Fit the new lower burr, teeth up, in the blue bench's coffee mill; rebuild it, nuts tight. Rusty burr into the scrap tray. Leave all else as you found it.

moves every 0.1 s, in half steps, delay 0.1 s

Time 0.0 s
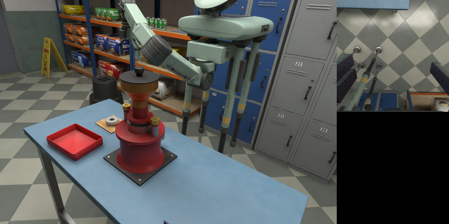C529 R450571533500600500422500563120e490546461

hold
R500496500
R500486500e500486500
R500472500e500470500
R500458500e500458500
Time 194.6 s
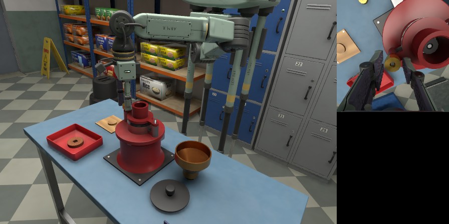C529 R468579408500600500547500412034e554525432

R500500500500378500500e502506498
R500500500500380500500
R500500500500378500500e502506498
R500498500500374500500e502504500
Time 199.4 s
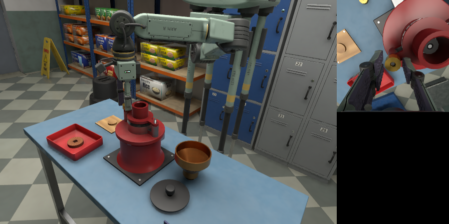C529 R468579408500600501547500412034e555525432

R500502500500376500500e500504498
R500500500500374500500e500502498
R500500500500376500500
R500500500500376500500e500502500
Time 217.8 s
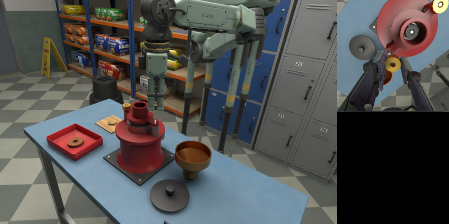C529 R493568387500600501488499599026e568518438

R500534500
hold
hold
R500500500
R500502500
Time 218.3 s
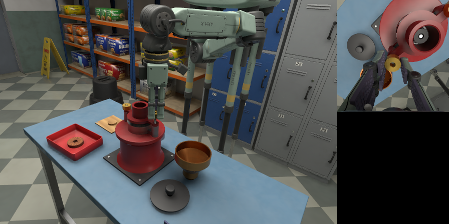C529 R493574386500600500485500599026e568520437

R500506500
R500510500
R500516500
R500520500
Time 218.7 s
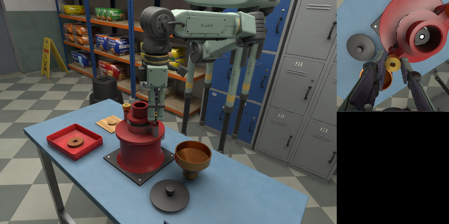C529 R493575386500600500485500599026e568520437

R500518500
R500512500498508500500
R500506500498548500500
R500502500500594500500e505528490
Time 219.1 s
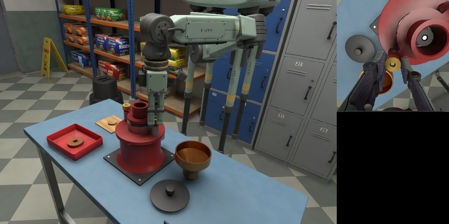C529 R493579386500600499491501600026e569522436

R500500500500618500500
R500500500500620500500
R500500500500620498500
R500500500500622500500
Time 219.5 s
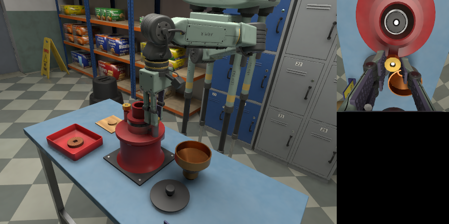C529 R493579386500600500568500574026e570527434

R500500500500620500500
R500500500500622500500
R500500500500624500500
R500500500500622500500
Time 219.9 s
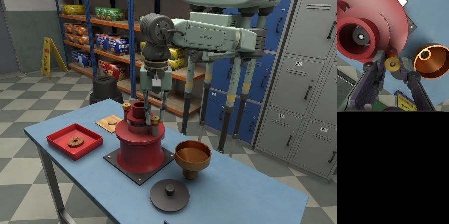C529 R493579386500600500600500506026e570532433

R500500500500622500500
R500500500500620500500
R500500500500622500500
R500500498500622500500e500502500
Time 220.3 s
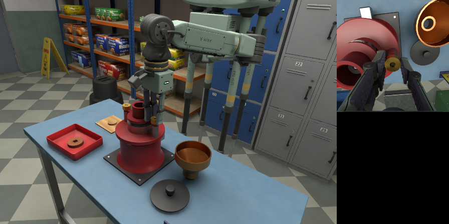C529 R493579386500600501560500420026e569535432

R500500500500622500500e500494502
R500500500500622500500
R500500500500622500500
R500500500500622500500e500498500
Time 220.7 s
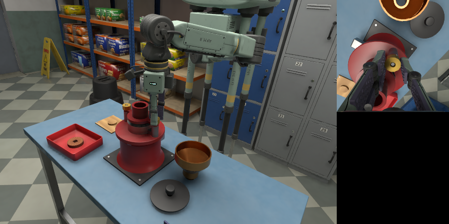C529 R493579386500600500476500403026e569536431

R498500500500622500500e502488504
R500498500500622500500
R500500500500624500500
R500500500500620500500
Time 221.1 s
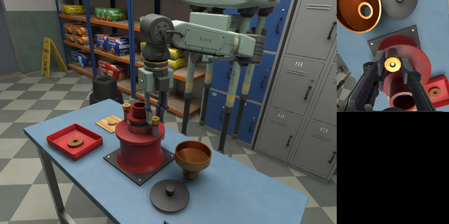C529 R493579386500600500410500457026e569536431

R498500500500620500500e500490502
R500500500500616500500
R500500500500572500500
R500500500500526500500
